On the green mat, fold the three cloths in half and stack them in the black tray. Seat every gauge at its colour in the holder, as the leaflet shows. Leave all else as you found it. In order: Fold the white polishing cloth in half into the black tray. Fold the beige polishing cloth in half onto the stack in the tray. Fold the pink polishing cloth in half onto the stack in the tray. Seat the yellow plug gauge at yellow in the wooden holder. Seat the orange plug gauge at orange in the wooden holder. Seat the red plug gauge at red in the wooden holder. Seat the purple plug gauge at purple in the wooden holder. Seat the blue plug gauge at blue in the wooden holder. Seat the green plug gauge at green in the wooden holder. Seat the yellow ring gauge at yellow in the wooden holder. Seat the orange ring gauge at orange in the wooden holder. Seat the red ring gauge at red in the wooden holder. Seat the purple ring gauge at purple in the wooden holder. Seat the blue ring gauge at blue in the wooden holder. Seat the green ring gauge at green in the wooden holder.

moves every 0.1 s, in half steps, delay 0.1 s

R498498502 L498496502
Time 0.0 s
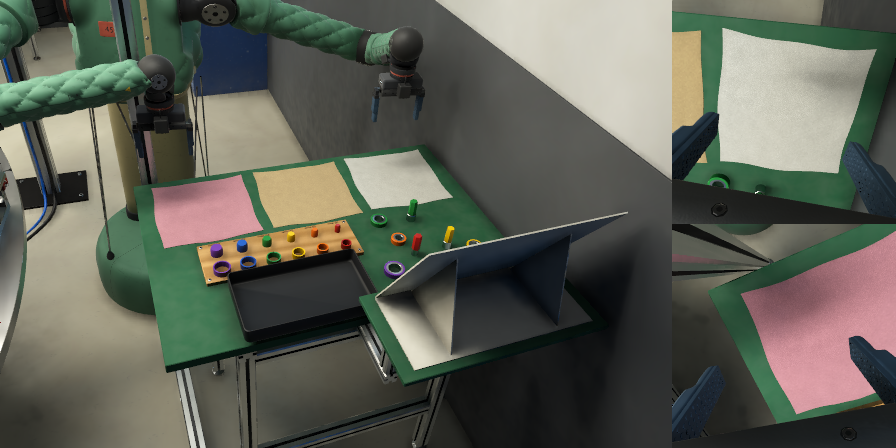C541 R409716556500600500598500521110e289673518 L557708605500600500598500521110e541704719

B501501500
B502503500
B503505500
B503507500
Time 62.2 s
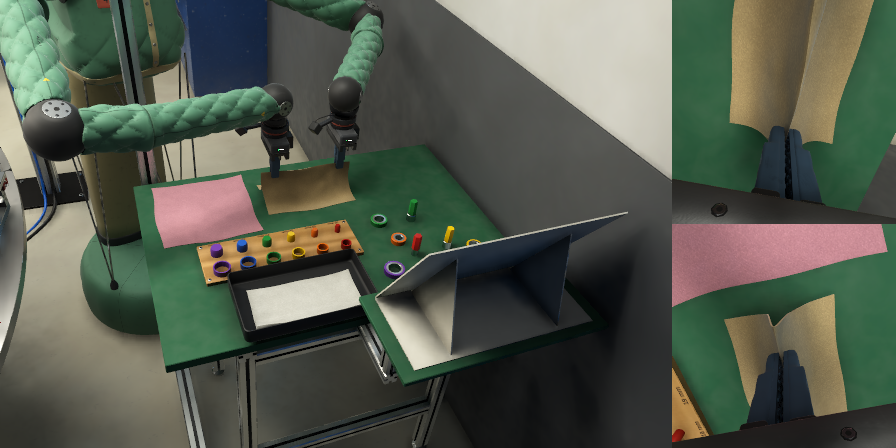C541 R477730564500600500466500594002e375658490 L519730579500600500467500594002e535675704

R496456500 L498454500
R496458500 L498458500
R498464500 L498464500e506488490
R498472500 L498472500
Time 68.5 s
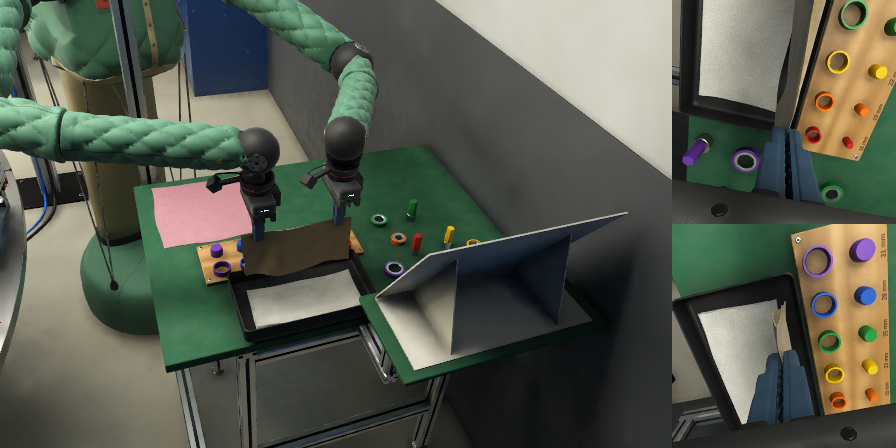C541 R475713479500600500465500594002e348644477 L517713494501600500465501594002e522674621

R500518498 L500518498
R500522496 L500522496
R500526496 L500524494
R502524492 L502526492500500500500
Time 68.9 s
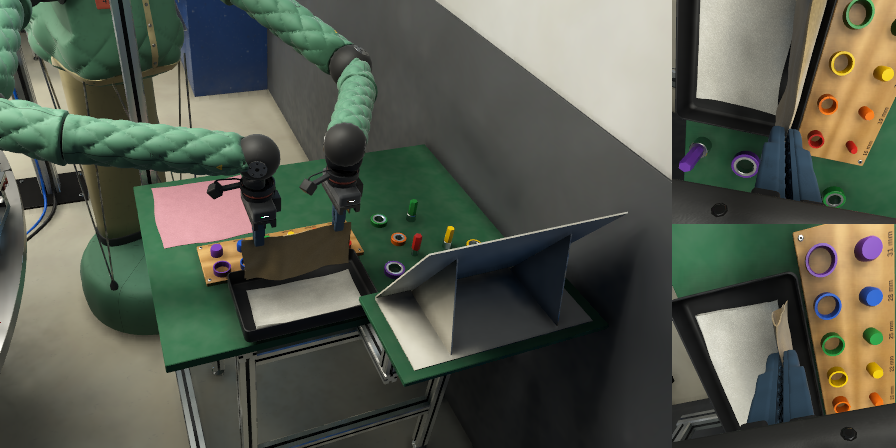C541 R475717478500600500465500594002e349645478 L517717494501600500465500594002e521676620

R504522488 L504524490
R504518486 L504518486
R506518484 L504516482
R506514482 L505514480
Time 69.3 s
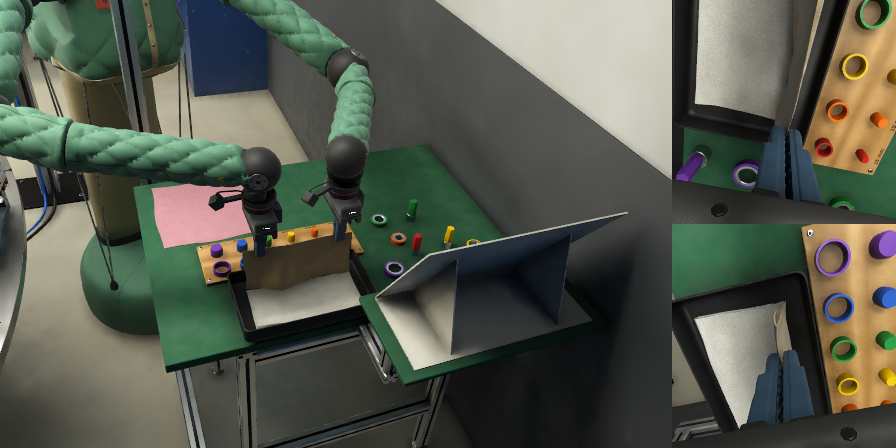C541 R476722475500600500465500594002e350648478 L518723491500600500465500594002e519678618

R506514482 L506514482
R505514480 L506514482
R506516482 L506514482
R505516480 L506514482
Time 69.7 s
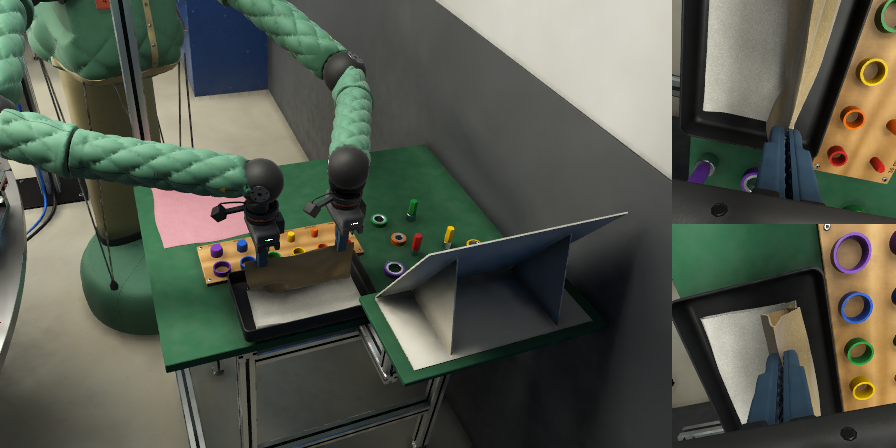C541 R478726471500600500465500594002e352650479 L520726487500600500465500594002e517678614

R506516482 L506514482e479494463
R506514482 L506516482
R506514484 L508514482
R506516482 L506516482
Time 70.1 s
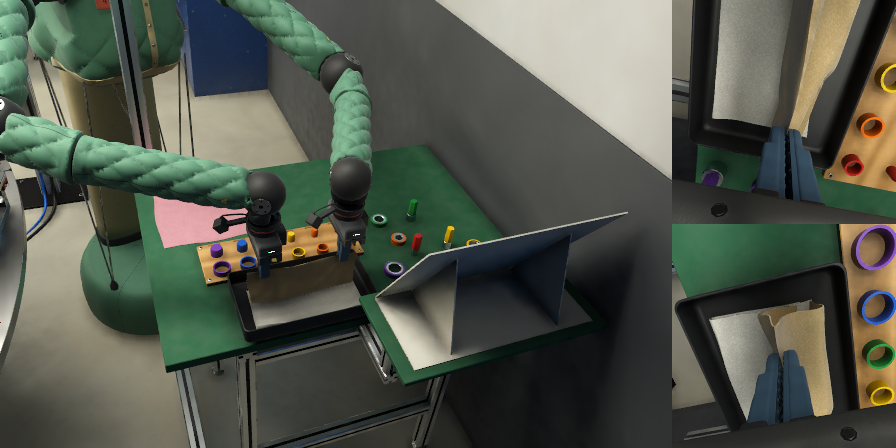C541 R479730467500600500465500594002e354652480 L522730483500600500465500594002e514677610

R506516484 L506514484
R506516482e532514515 L506516484
R506514482e534512515 L506516482
R506514482 L506514484
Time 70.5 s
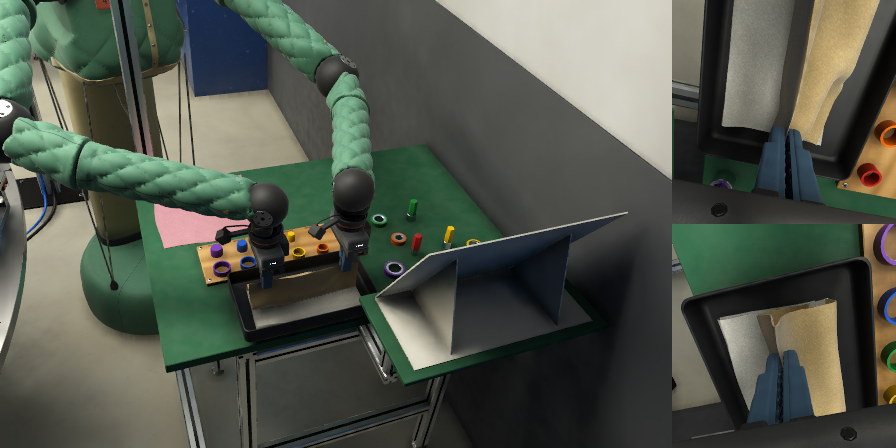C541 R481735462500600500465500594002e357653481 L523735478500600500465500594002e511677605

R506514486 L504514484
R506514486 L504514486
R504512486 L504514486
R504514486 L506512488
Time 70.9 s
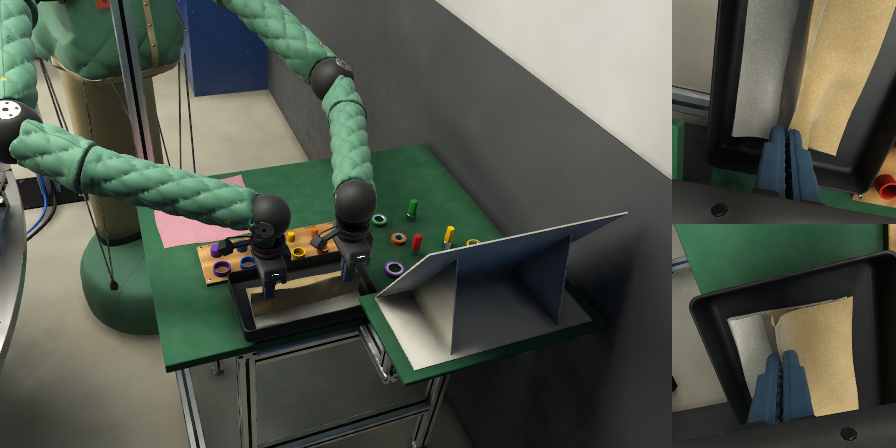C541 R482738459500600500465500594002e359655483 L524739475500600500465500594002e508677602

R504514488 L504512486
R504514488 L504512486
R504514488 L504514488
R506512486 L506512488
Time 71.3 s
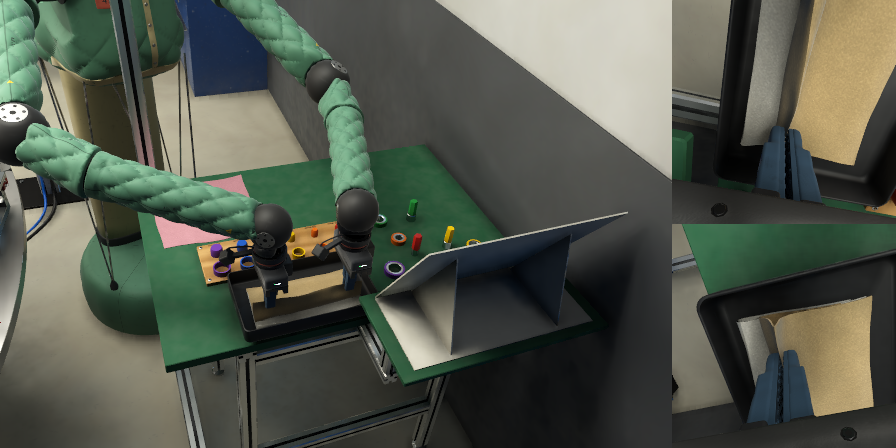C541 R483741456500600500465500594002e362657484 L525741472500600500465500594002e505677598

R506510488 L504510488
R504506490 L502506490
R502504492 L502504494
R500500494 L500500496
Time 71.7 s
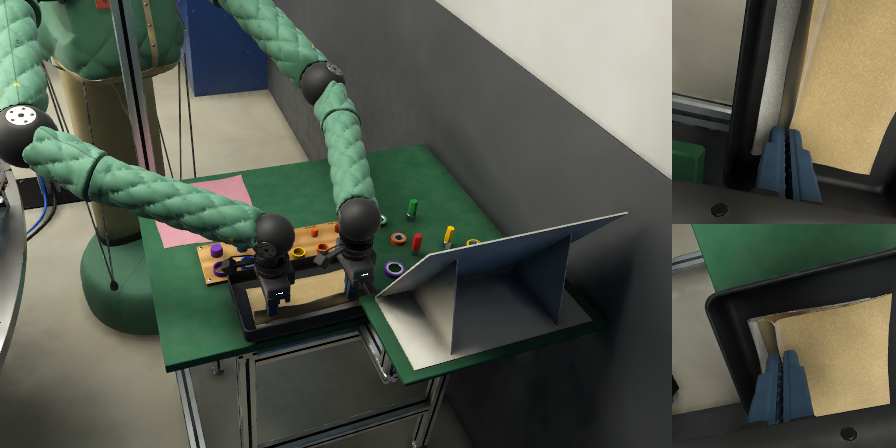C541 R484744453500600500465500594002e364658485 L527744469501600500465500594002e502677595

R500498498 L500498498
hold
hold
hold
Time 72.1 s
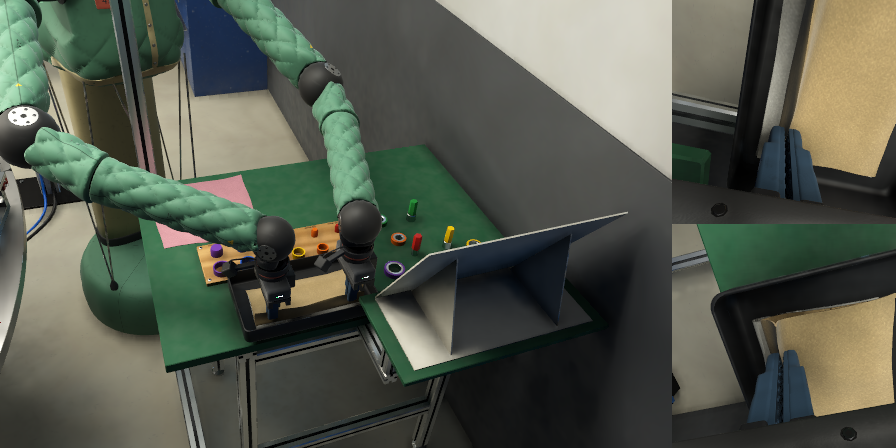C541 R484744453500600500465500594002e364658485 L527745468501600500465500594002e502677594

hold
hold
hold
R500496502
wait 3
R498496502500500500510 L498496502500500500510
R498496502500500500505 L498496502500500500505
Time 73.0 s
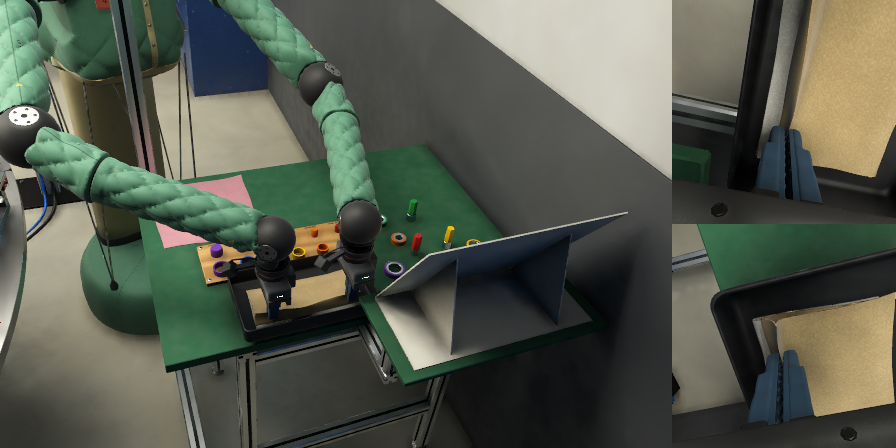C541 R484744453500600500465500594002e364658485 L527745468501600500465500594009e502677594

R498496502500500500511 L498496502500500500505
hold
hold
hold
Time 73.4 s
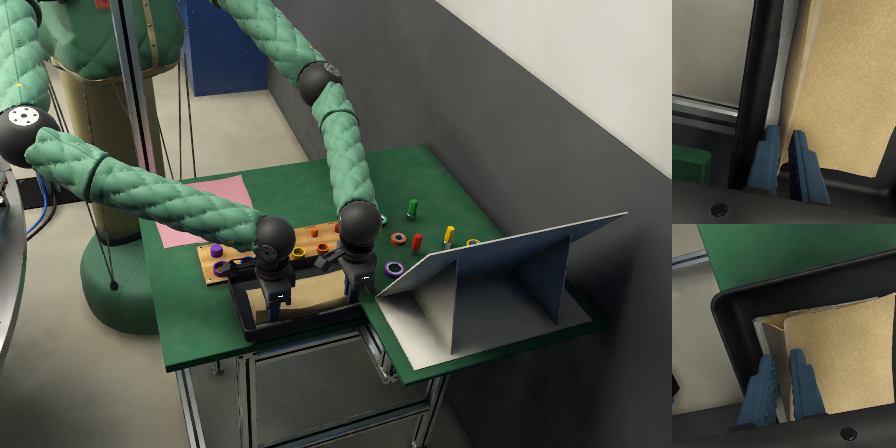C541 R484744453500600500465500594013e364658485 L527745468501600500465500594014e502677594

R500496502500500500508 L498496502500500500507
hold
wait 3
L498494504
R498494502
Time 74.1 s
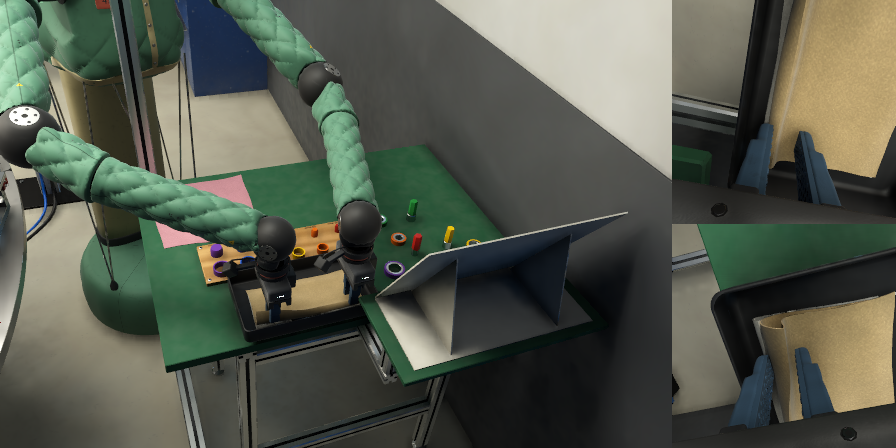C541 R485744453500600500465500594021e364658486 L527745468501600500465500594021e502677594

R498492502 L500490502
R498486502500500500503 L500486500500500500503
R500480500 L498480500
R500476498 L498478500500500500504
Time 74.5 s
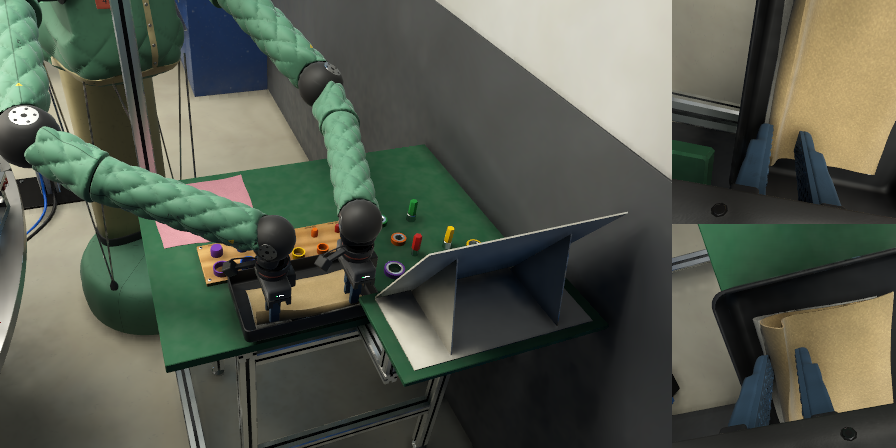C541 R485742452500600500465500594024e364657485 L527743468501600500465500594024e502676593

R500474500 L500474500
R500472500e524494509 L500472500
R498472500 L498470502
R496470506500500500505 L496468506498500500505
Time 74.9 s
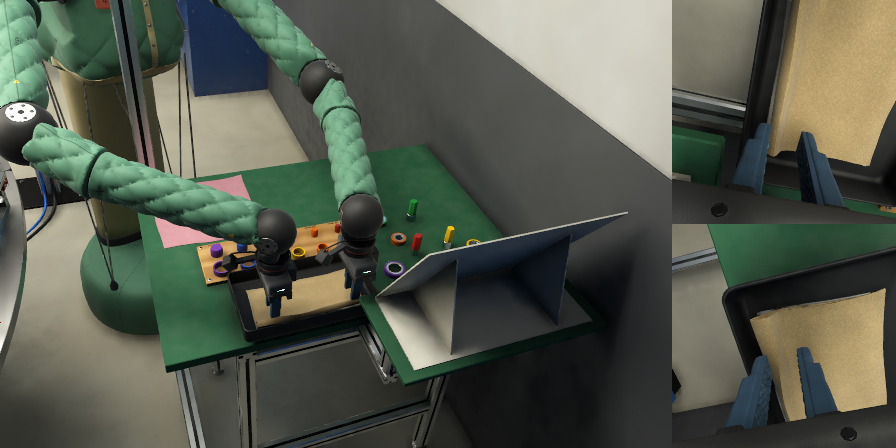C541 R485738452500600500465500594024e364654484 L527738468501600500465500594025e503674594

R494464514 L494462514e500486492
R491458524498500500505 L491458524500500500505e508486502
R487454530 L489454532
R485454536500500500504 L485454534500500502504
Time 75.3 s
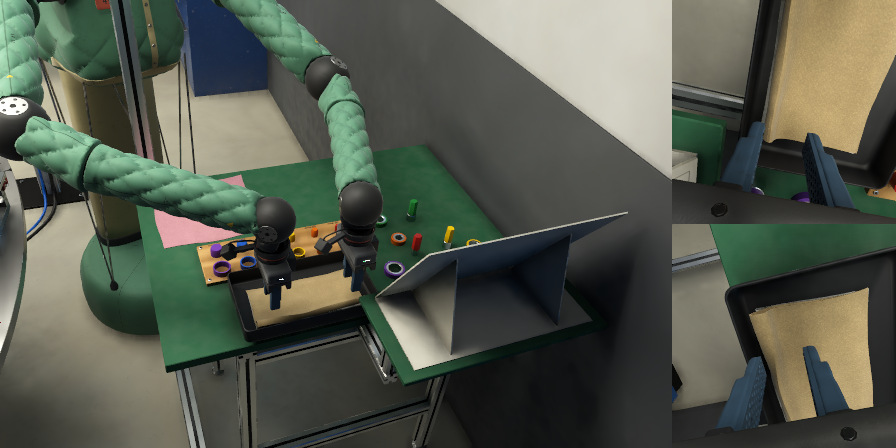C541 R483730456500600499465501594034e360651482 L525730472501600500465501594035e508673599

R487454534 L487456534
R489462528 L489462528
R493474522 L493474522
R494484512 L494484512
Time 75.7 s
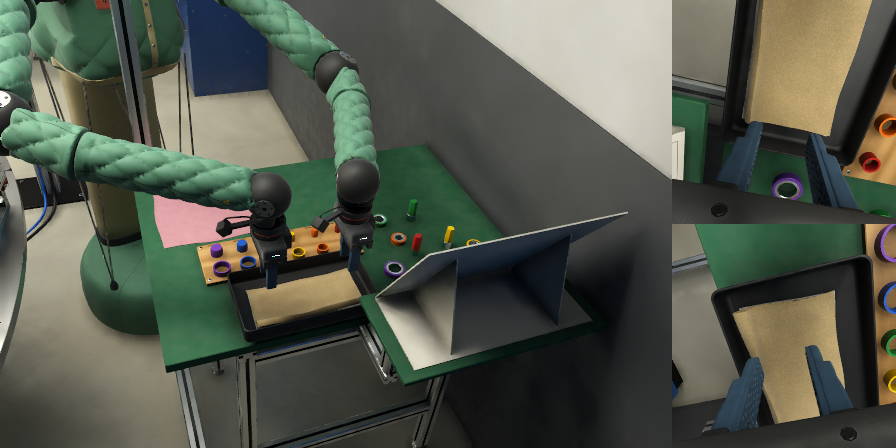C541 R481723461500600500465500594038e356648480 L524724477500600499465501594039e513673605

hold
R498496502500500500503 L498494502
hold
hold
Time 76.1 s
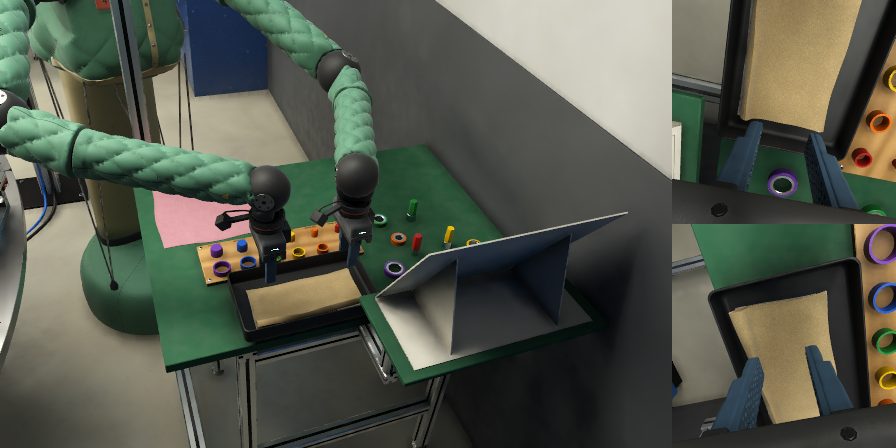C541 R481722462500600500465500594041e356648480 L523723478500600500465500594039e513673605

hold
hold
hold
R492498506 L492498506
R486498514e506506504 L486498514
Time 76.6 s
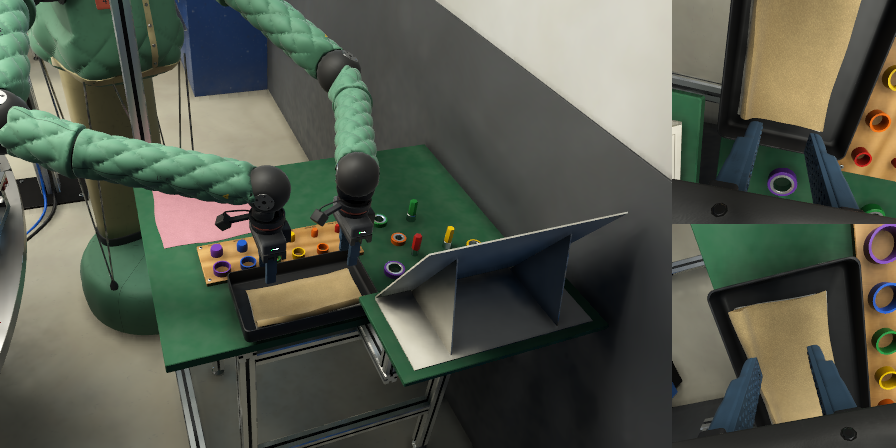C541 R480723463500600500465500594041e355648480 L523723478500600500465500594039e513673606

R475500525e494508500 L475500525
R465500535e484510496 L465500535
R453504545e472512493 L453504545
R445504552e462510491 L447506553
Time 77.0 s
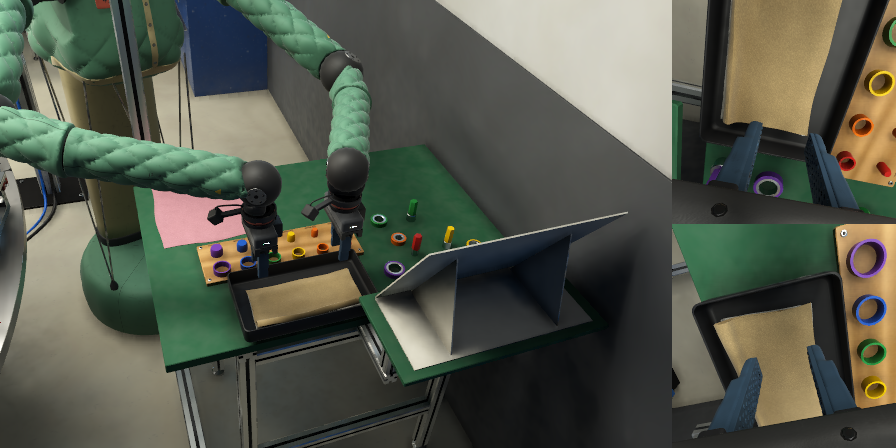C541 R473724470500600499465501594041e348647478 L515724486500600499465501594039e516677612

R440504558 L440506558
R438506560 L438506562e507526534
R436506562 L436506562e507524534
R438506562 L436506562
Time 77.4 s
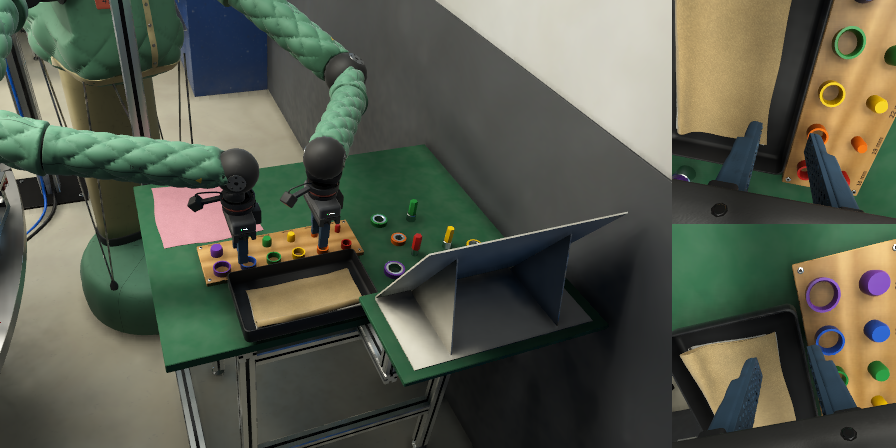C541 R462725481500600499465501594041e336648475 L504725497501600499465501594039e520682623

R438506562 L436506562
R438508562 L436508562
R436506562e462510497 L438508562
R436506564e462506497 L438506564
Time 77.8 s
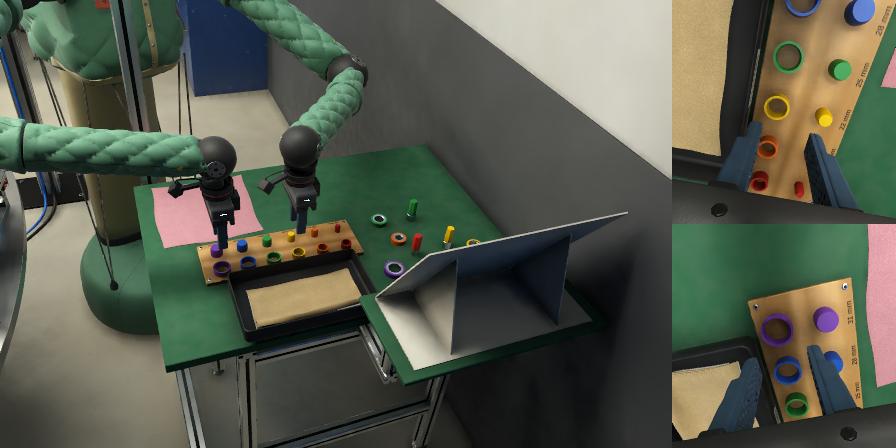C541 R449727493500600499465501594041e325649474 L491727509500600499465501594039e521688632

R438506562e464510499 L438504562
R440506562e468514501 L438506562
R438506560e466512501 L438508562
R436506562e464512501 L436508564
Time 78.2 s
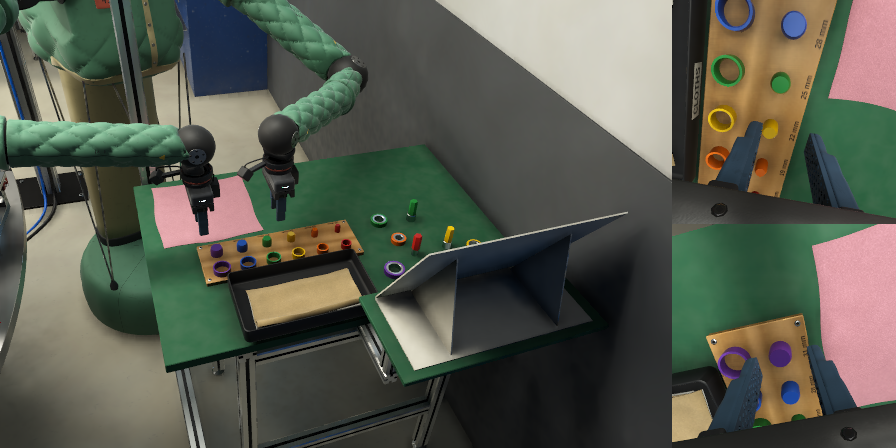C541 R437728505500600499465501594041e316650474 L479728521500600499465501594039e522692639

R436506562e464510501 L436506564502498500500
R438506562e468514503 L438506562
R440508562e470512503 L440510560
R446512560 L446512558
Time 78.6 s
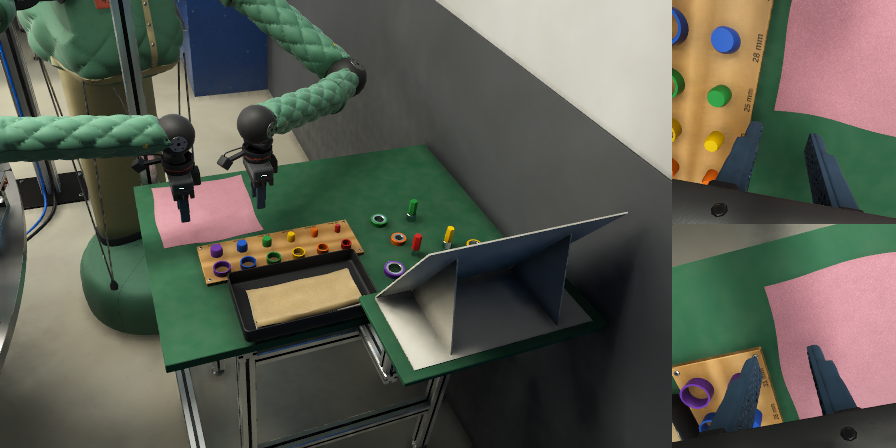C541 R422730519500600500465501594041e308652474 L465731535501600500464500593039e521696645

R453516555 L453516555e497516524
R459520553 L461520553e499514526
R469526549 L469526549
R477530545 L475530547
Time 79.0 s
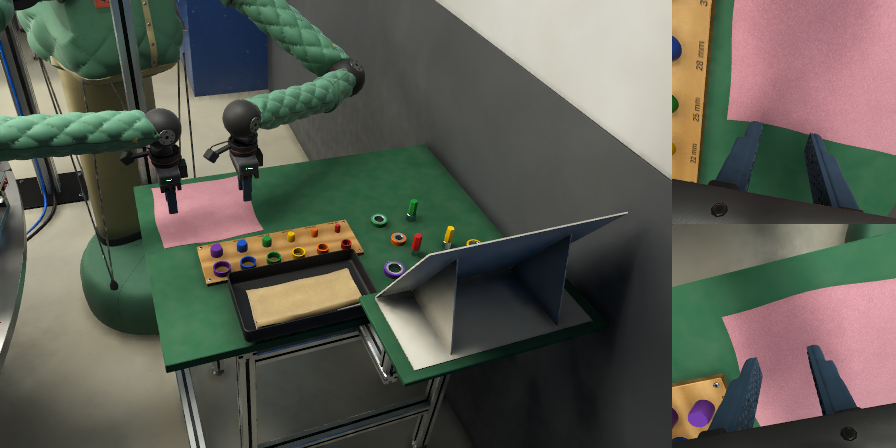C541 R415735528500600500465500594041e304655475 L458735544501600500464500593039e521700651

R481534543 L481532545
R483534540 L485534540
R487532536 L487532532
R491530528 L489532528
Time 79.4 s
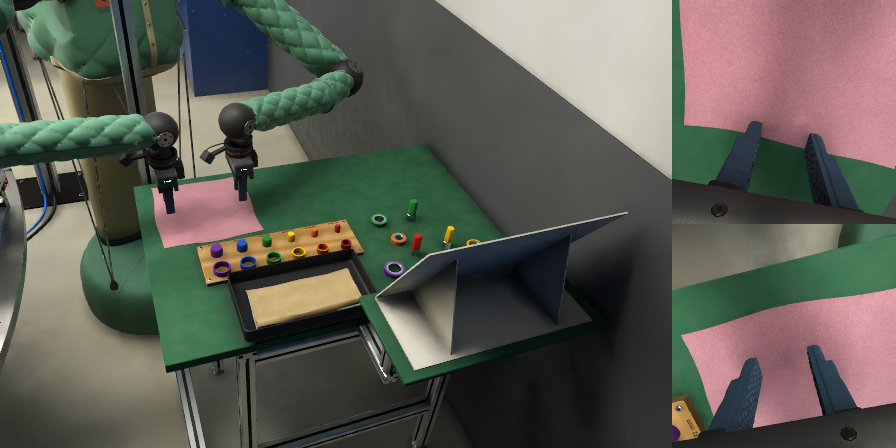C541 R412742536500600500465500594041e305661476 L455742552500600500464500593039e520703658

R492530518 L495530520
R494528512 L496528512
R498522506 L498522506
R498516504e506504500 L498516502
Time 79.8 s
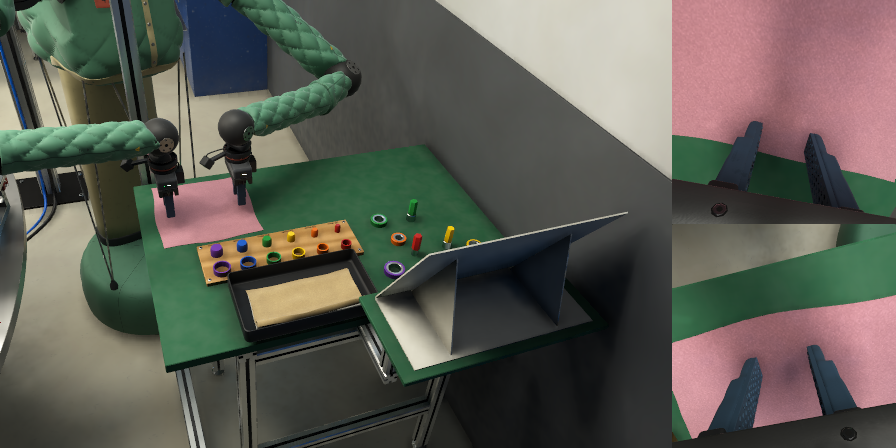C541 R411748539500600500465500594041e305665477 L454748555500600500464500593039e519705661

R500510502 L498510500e500500496
R500506502 L498506502
L500500502
hold
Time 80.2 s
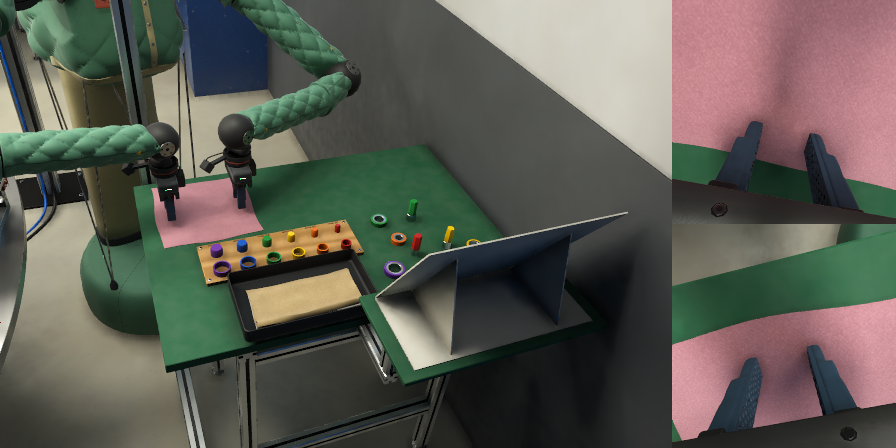C541 R411750539500600500465500594041e306665477 L454750555500600500464500593039e519705662

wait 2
R498500500 L500500500
R498502500 L500502500
R500502502 L498504502
R500502502 L498502502
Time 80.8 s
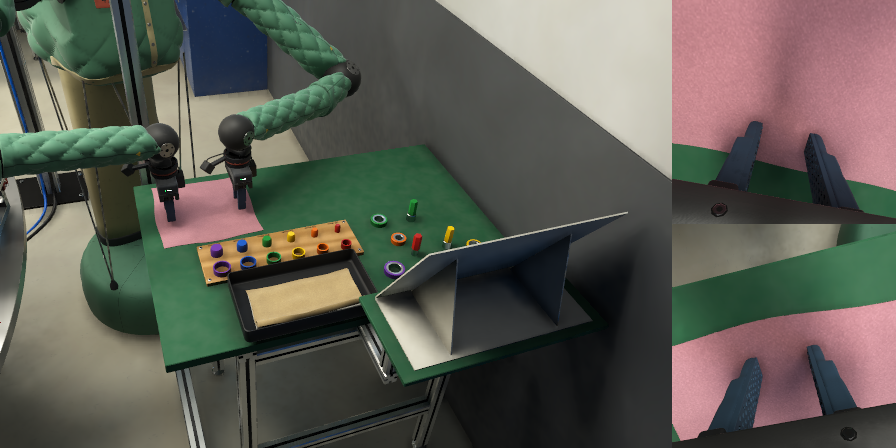C541 R411750539500600500465500594041e306665477 L454751555500600500464500593039e519706662

R500504502 L498502502
R498504502 L500504502
R498504502500498500497
R498504502500498500492 L500504502500500500495
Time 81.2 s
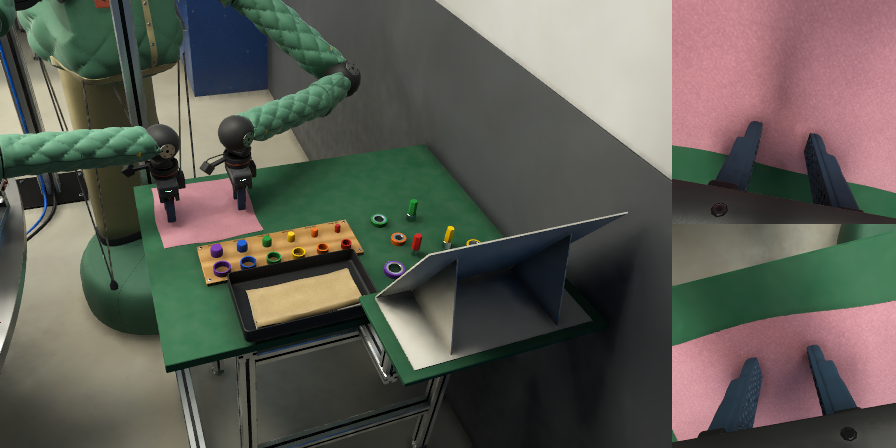C541 R411751539500600500465500594041e306665477 L454751555500600500464500593039e519706662

R498504502500500500500
hold
hold
R500502500500500500495 L500504502500500500494
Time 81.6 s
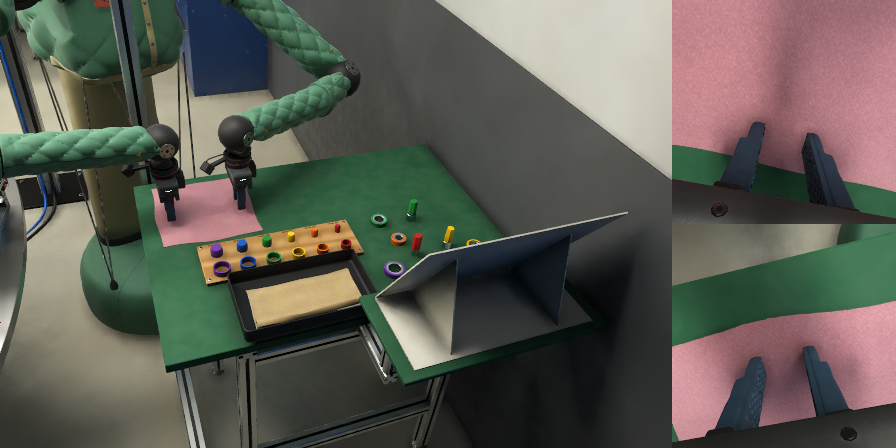C541 R411751539500600500464500593034e306666477 L454751555500600500464500593035e519706662

L500502502
R498502500500500500494 L498502502500500500494
hold
R498502502500500500495 L498502502500500500495
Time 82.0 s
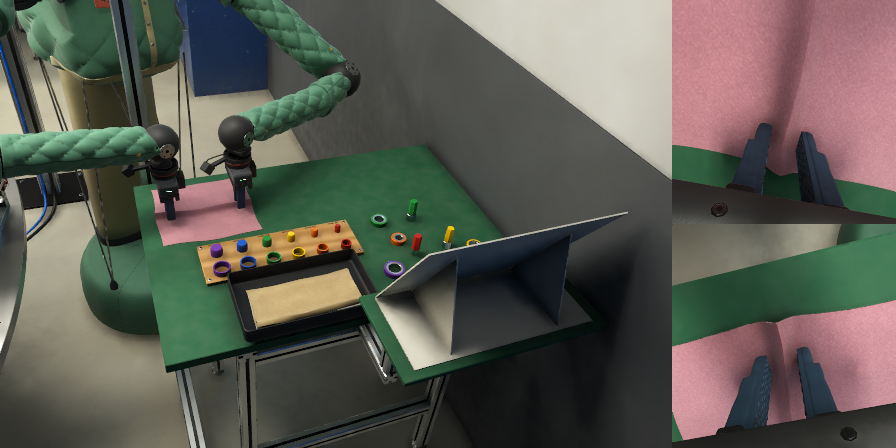C541 R411751539500600500464500593024e306665477 L454751555501600500464500593024e519706662

hold
R498502502500500500494 L498502502500500500494
hold
R498502502500500500495 L500504502500500500495
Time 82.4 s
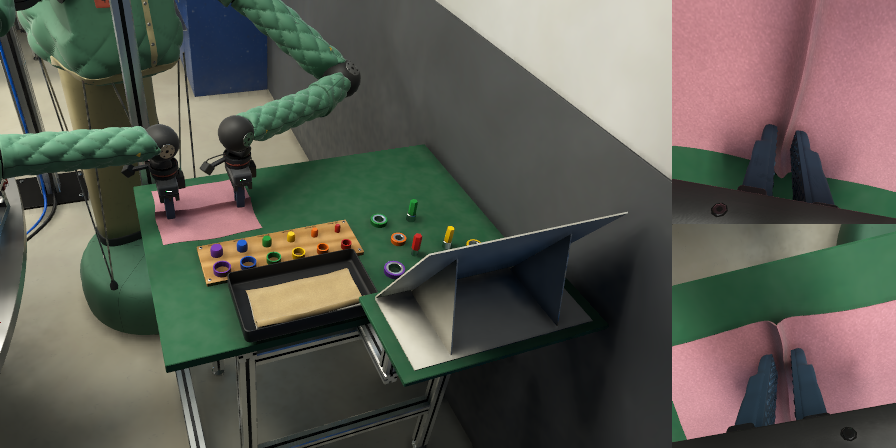C541 R411751539500600500464500593014e306665477 L454751555501600500464500593014e519706662

hold
R500504500500500500495 L500502502500500500495
hold
R500502500
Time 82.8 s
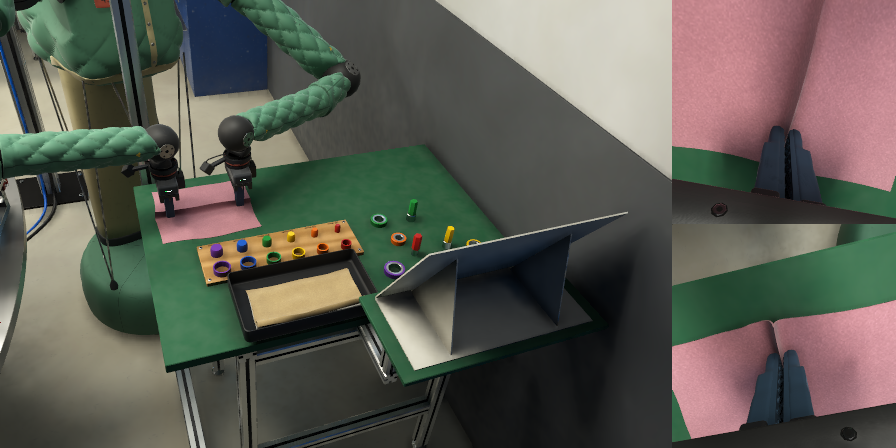C541 R411751539500600500464500593002e306666477 L454751555501600500464500593002e519706662

L498504502
hold
hold
hold
L500502502
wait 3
L498504502
hold
hold
R500504500
L500502502
R500502500
hold
L498504502
hold
hold
L500502502
hold
hold
L498504502
hold
hold
R500504500
L500502502
R500502500
hold
L498504502
hold
hold
